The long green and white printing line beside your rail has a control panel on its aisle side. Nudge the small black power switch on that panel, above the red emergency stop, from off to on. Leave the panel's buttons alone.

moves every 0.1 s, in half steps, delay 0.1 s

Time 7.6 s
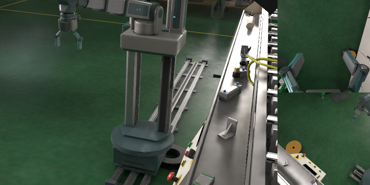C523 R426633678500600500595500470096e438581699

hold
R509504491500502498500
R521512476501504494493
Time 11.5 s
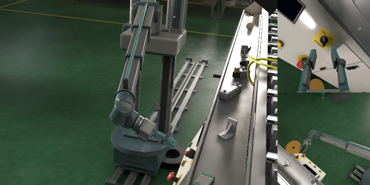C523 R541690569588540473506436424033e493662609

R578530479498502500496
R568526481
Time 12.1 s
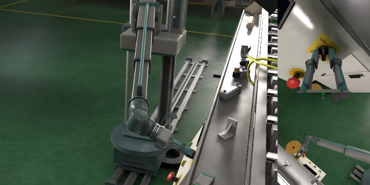C523 R556696565587540472506435424019e508668606

hold
R500500500
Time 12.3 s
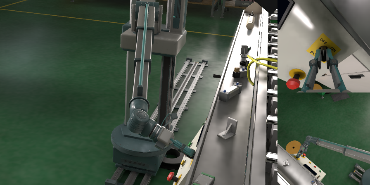C523 R556696565587540472506435424011e508668606

R500500500504502500500
R500500500521510494500
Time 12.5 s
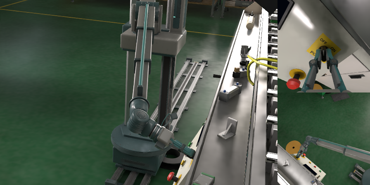C523 R556696565587540472506435424011e508668606

R500500500545520487500
R500500500572534478500
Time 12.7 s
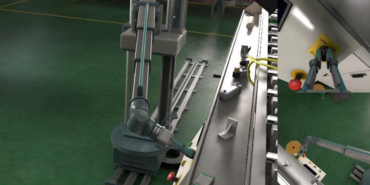C523 R556696565587540472502441420011e508668606

R500500500593544470500
R500500500605550466500
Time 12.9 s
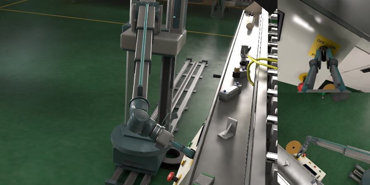C523 R556696566587540472489460409011e508668606

R500500500611552464500
R500500500611552464500
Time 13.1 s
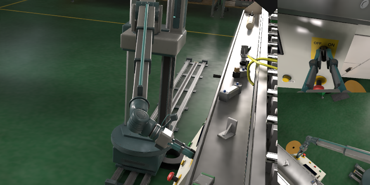C523 R556696566587540472473493404011e508668606

R500500498609550464500
R500500498591544470500
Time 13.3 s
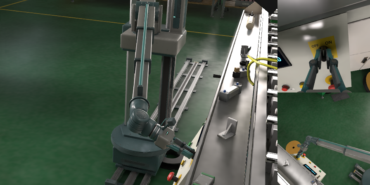C523 R556696566587541472457536417011e508668606

R500500498572534476500
R500500498543520485500
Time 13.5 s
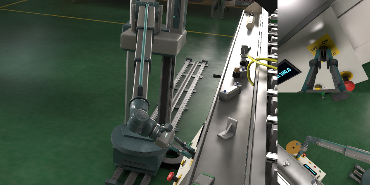C523 R556696566587541472452557433011e508668606

R500500498521510494500
hold
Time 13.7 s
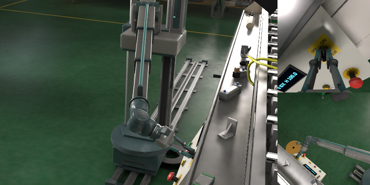C523 R556696566587541472451564441011e508668606

hold
hold
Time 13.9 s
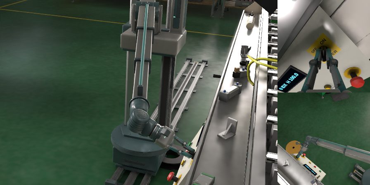C523 R556696566587541472451565441011e508668606

R500500498500500500518
hold
hold
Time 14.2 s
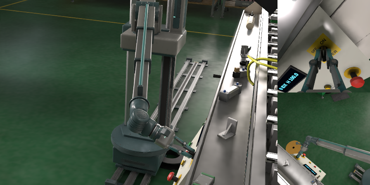C523 R556696566587541472451565441011e508668606

hold
hold
